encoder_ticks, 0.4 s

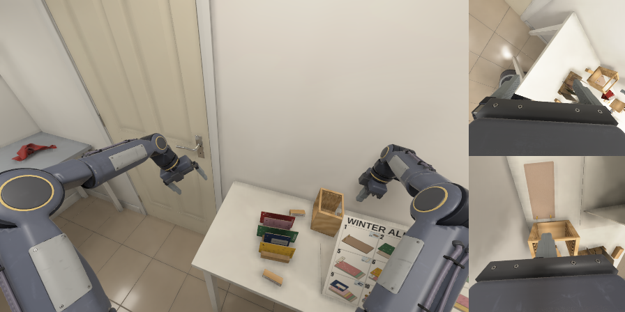R joints 32 44 5 51 -15 76 -93, 542 -511 186, 5 10 -99, -91 40 0, 0. L joints 20 37 31 78 -16 62 -154, 566 169 244, 11 -41 -91, 24 -87 42, 110. Torso joints 567. Base. Camera 60 0 774, 79 0 -61, 0 -100 0
2416,2544,2100,2633,1882,2912,984,0,2271,2472,2398,2939,1862,2757,293,110,567,0,0,2048

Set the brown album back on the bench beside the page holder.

2451,2646,2062,2619,1840,2805,977,56,2271,2472,2398,2939,1863,2757,292,110,567,0,0,2048
